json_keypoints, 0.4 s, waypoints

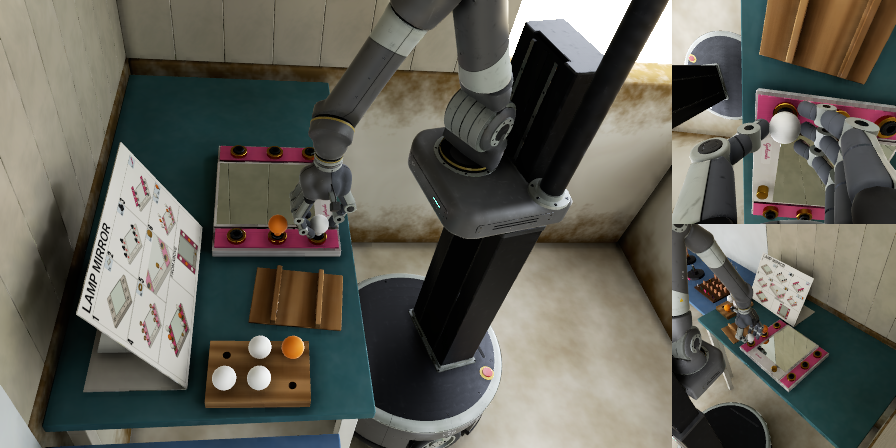R 385 -17 934, 0 0 -100, 99 -15 0, 40, tips 0 -31 176, 30 26 178, 0 32 179, -30 26 178. Base. Camera 745 837 1923, -29 -62 -73, -94 31 11
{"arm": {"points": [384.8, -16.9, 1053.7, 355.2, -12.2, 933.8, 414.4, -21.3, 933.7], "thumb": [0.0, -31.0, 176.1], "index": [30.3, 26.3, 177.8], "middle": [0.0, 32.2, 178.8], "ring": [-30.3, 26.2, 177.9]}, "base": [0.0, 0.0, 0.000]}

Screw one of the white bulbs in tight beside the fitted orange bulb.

{"arm": {"points": [385.3, -15.3, 1052.1, 375.1, 5.1, 932.1, 395.8, -35.1, 932.1], "thumb": [0.0, -27.7, 175.5], "index": [30.3, 26.9, 177.1], "middle": [0.0, 26.5, 177.8], "ring": [-30.3, 25.6, 178.0]}}
